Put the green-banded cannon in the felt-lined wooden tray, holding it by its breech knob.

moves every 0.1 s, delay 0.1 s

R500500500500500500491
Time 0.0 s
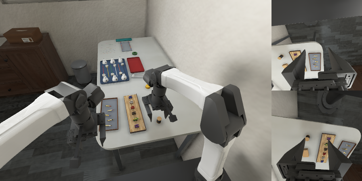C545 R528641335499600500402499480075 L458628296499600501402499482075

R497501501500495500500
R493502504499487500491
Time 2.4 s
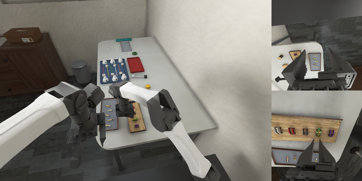C545 R494671357500600499514499401017 L458628296499600501402499482075

R498526492
R498529490
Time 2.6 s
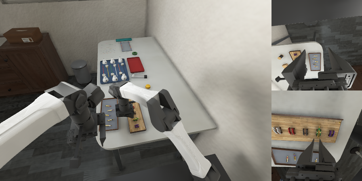C545 R494671357500600499514499401017 L458628296499600501402499482075

R498530490
R498528491
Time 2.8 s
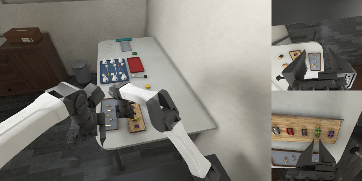C545 R494673356500600498514498401017 L458628296499600501402499482075

R498523493499498499500
R497519496
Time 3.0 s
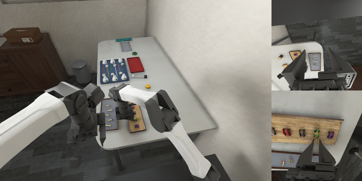C545 R494676355501600498515498401017 L458628296499600501402499482075

hold
hold
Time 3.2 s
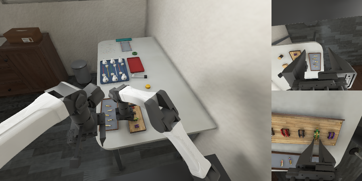C545 R494677355501600498515498401017 L458628296499600501402499482075

hold
R497510497499499499500
R495508498500499500500
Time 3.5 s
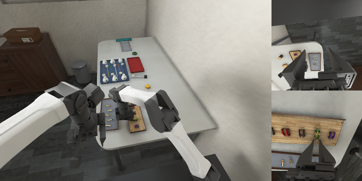C545 R494677355500600499515499401017 L458628296499600501402499482075

R494507498
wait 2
R495508499
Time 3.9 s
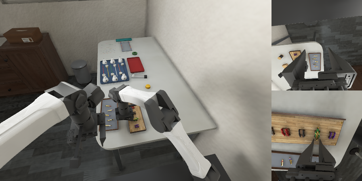C545 R494677355500600499515499401017 L458628296499600501402499482075

hold
R496508499500499500500
hold
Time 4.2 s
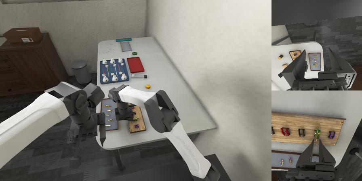C545 R494677355500600499515499401017 L458628296499600501402499482075

hold
R496505500500499500496
R497503500
